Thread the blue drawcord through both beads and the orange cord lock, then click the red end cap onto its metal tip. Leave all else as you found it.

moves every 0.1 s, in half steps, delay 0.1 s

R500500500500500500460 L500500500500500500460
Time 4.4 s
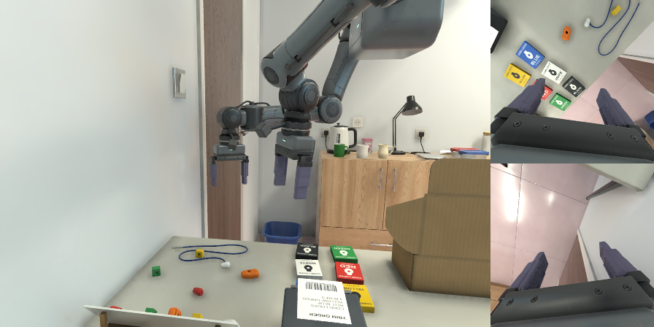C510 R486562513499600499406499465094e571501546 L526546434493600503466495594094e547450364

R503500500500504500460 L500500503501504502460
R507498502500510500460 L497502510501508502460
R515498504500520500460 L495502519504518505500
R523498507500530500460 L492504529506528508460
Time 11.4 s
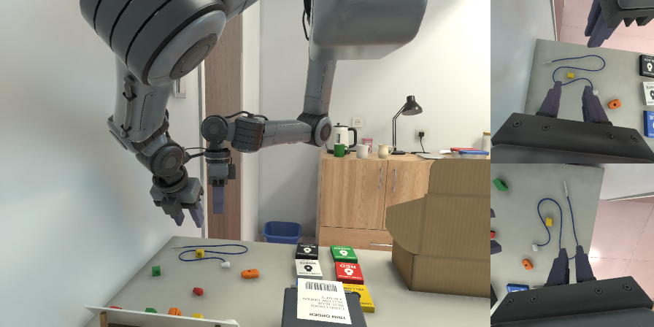C510 R483568457500600500490500599016e552515504 L469565430514581557597499476038e482478326

R498538501e500540503 L498538501e500540500
R498542501e500540500 L498540501e500542500
R500540500e498540501 L500540500e500540500
R500534500e498540504 L500536500e499538498
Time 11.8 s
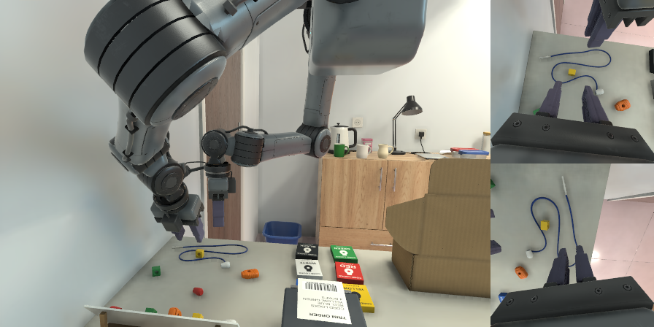C510 R482577457500600500490500599016e552524504 L469574430514581557597500476038e482487326

R500526500e494538512 L500526500e499534496
Re494522509 L500512500
R500502500
hold
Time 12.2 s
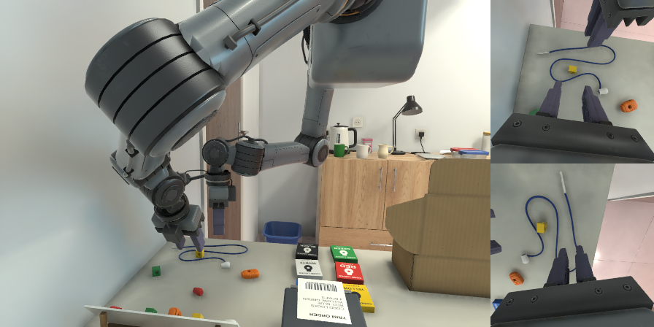C510 R482581457500600500490500599016e551532506 L469578430514581557597500476038e482494326

hold
hold
R495516504
R486532505
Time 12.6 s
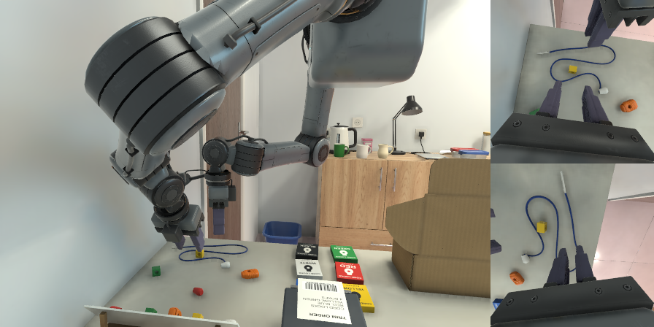C510 R482581457500600500489500599016e551531506 L469578430514581557597500476038e482494326

R484546505500498500500e506506458
R484550505e508504451
R491538504 L500500500
R500520503
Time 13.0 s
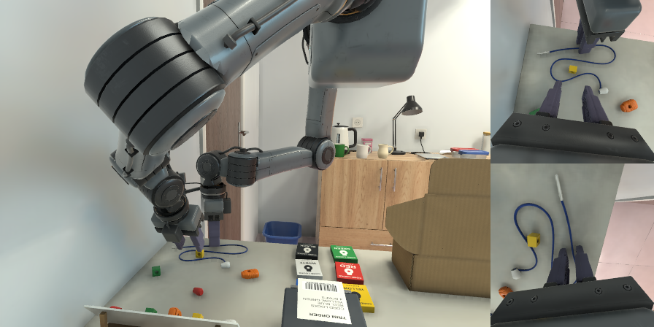C510 R479591458501600500489500599016e553532497 L469579430514581557597500476038e482494326

R500508503
hold
hold
R501508502500500500484
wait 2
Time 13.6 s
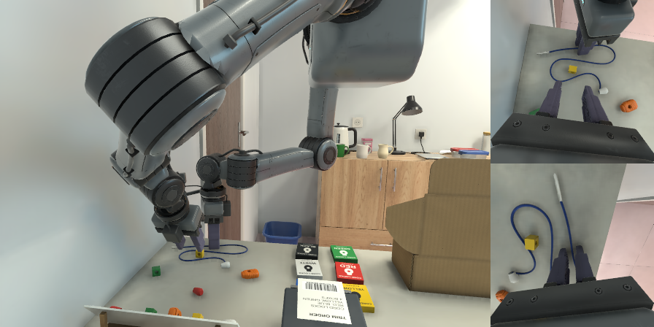C510 R479592458500600500489500599016e554532495 L469579430514581557597500476038e482494326

hold
hold
hold
R503504498
R506500498
